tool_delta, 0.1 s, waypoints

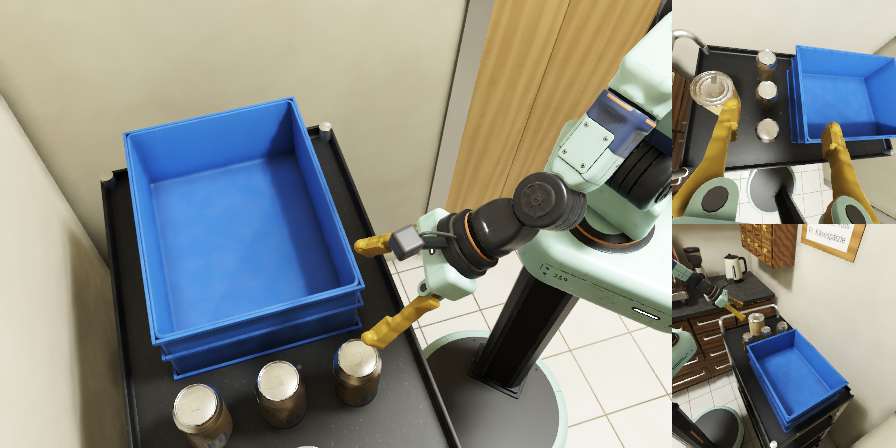R 38 614 330, -70 72 -2, -5 -2 100, 100. Camera 1754, 0 82 57, 100 1 0

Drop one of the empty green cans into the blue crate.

R498492506506502497500
